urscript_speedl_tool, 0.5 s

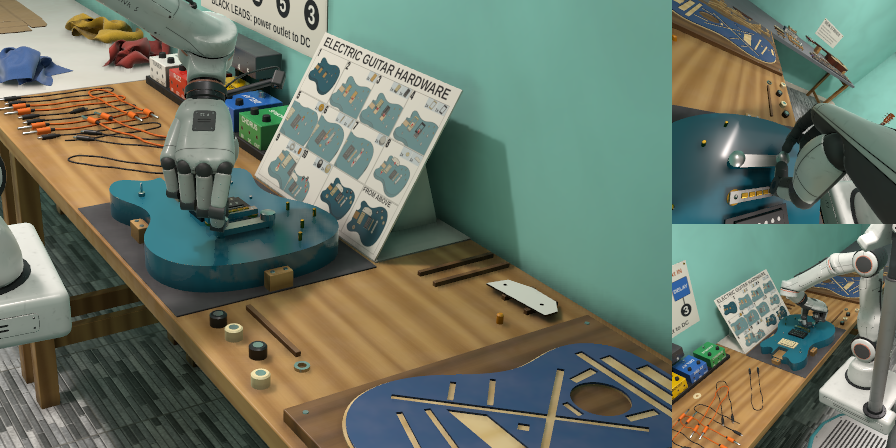R -165 654 1457, 1 100 -3, 2 -3 -100, 8, tips 25 44 155, 26 85 156, 9 63 89, -14 61 80, -31 59 72. Base. Camera 1520, 1 41 91, 100 -2 0

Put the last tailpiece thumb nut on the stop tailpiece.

speedl(in_tool([-0.001, 0.000, 0.004, 0.00, 0.00, 0.00]), a=5)
rq_move(233)
set_thumb([0.000, -0.018, 0.003])
set_index([-0.002, 0.015, 0.003])
set_middle([0.000, 0.000, 0.000])
set_ring([0.000, 0.000, 0.000])
set_little([0.000, 0.000, 0.000])
set_base([0.000, 0.000, 0.000])
